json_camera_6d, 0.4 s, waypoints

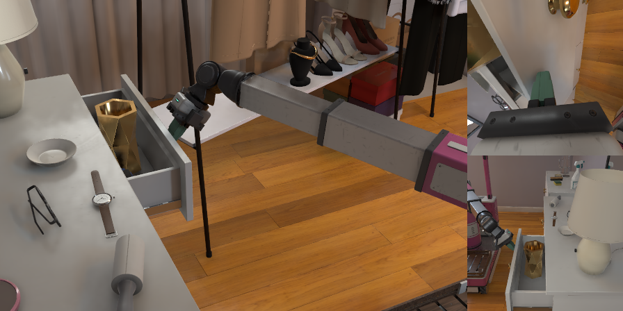R -158 -53 1533, -59 79 18, 69 37 62, 0. Camera 1608, 1 -84 -54
{"arm": {"position": [-0.158, -0.053, 1.533], "rotation": [-0.425, -0.491, 0.761, 0.689, 0.370, 0.624], "gripper": 0.000}}

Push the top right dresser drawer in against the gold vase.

{"arm": {"position": [-0.178, -0.048, 1.526], "rotation": [-0.429, -0.491, 0.758, 0.683, 0.373, 0.628], "gripper": 0.000}}
